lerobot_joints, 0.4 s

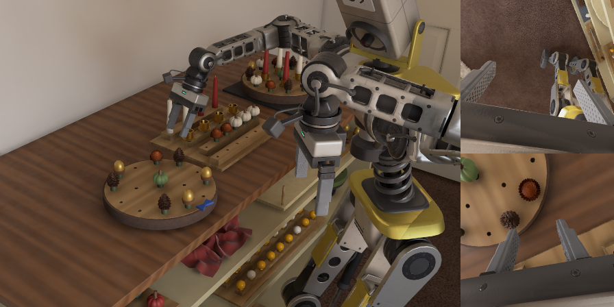R joints 63 81 -72 106 -94 58 -6, 454 -368 121, 37 21 -91, 50 -86 0, 53. L joints 7 115 19 119 125 -99 35, 296 341 356, 0 0 -100, 0 -100 0, 110. Torso joints 422. Base. Camera 608 1184 914, -17 -86 -49, -98 18 3
{"right_j1.pos": 62.5, "right_j2.pos": 81.0, "right_j3.pos": -71.9, "right_j4.pos": 106.0, "right_j5.pos": -93.9, "right_j6.pos": 57.6, "right_j7.pos": -6.4, "right_grip.pos": 48, "left_j1.pos": 6.5, "left_j2.pos": 115.3, "left_j3.pos": 19.4, "left_j4.pos": 118.9, "left_j5.pos": 125.1, "left_j6.pos": -98.7, "left_j7.pos": 34.6, "left_grip.pos": 100, "t1.pos": 421.6, "forward.pos": 0.0, "left.pos": 0.0, "turn_left.pos": 0.0}

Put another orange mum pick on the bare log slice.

{"right_j1.pos": 56.9, "right_j2.pos": 99.2, "right_j3.pos": -74.7, "right_j4.pos": 113.6, "right_j5.pos": -84.0, "right_j6.pos": 48.2, "right_j7.pos": -19.0, "right_grip.pos": 48, "left_j1.pos": 6.6, "left_j2.pos": 115.3, "left_j3.pos": 19.4, "left_j4.pos": 118.9, "left_j5.pos": 125.1, "left_j6.pos": -98.7, "left_j7.pos": 34.6, "left_grip.pos": 100, "t1.pos": 421.7, "forward.pos": 0.0, "left.pos": 0.0, "turn_left.pos": 0.0}
